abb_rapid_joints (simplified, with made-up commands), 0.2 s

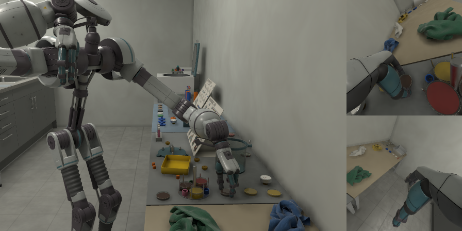R joints 126 81 -72 139 80 -115 90, 460 -386 1298, -1 1 -100, 75 -66 -1, 119, tips 21 -14 152, 30 130 154, 6 130 155. L joints 67 26 -55 79 41 -58 16, 843 57 821, 1 -1 -100, -90 44 -1, 32, tips 21 -21 153, 22 -92 155, 9 -54 85. Torso joints 506. Base. Camera 1354 -996 1417, -58 78 -24, 80 60 1
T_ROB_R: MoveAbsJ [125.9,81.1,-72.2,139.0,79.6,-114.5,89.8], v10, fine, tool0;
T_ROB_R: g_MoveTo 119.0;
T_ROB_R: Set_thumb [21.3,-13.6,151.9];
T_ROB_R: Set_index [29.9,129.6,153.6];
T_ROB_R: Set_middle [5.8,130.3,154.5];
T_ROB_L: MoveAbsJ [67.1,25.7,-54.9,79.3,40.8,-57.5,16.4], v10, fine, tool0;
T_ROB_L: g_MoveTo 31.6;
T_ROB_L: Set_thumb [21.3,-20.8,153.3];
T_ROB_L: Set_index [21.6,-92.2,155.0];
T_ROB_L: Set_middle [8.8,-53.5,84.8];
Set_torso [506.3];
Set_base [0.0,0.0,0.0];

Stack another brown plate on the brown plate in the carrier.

T_ROB_R: Set_thumb [21.2,-13.5,151.9];
T_ROB_R: Set_index [30.0,129.5,153.6];
T_ROB_R: Set_middle [5.7,130.2,154.5];
T_ROB_L: MoveAbsJ [67.2,25.8,-54.7,79.8,40.8,-57.9,16.5], v20, fine, tool0;
T_ROB_L: g_MoveTo 17.2;
T_ROB_L: Set_thumb [21.6,-32.2,152.1];
T_ROB_L: Set_index [22.7,-82.2,153.3];
T_ROB_L: Set_middle [8.8,-53.7,81.4];
Set_base [0.0,-0.1,0.0];
